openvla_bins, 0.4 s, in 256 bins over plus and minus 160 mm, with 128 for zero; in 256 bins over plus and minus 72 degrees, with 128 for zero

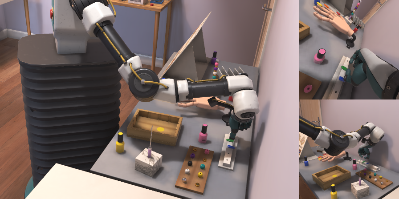R 296 127 1246, -7 85 53, 30 -49 82, 10, tips 17 29 106, 18 65 108, 6 43 74, -10 40 66, -21 39 60. Camera 761, 7 -86 -50

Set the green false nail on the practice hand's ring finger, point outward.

128 130 128 128 128 128 28 128 128 128 128 128 128 128 128 128 128 128 128 128 128 128
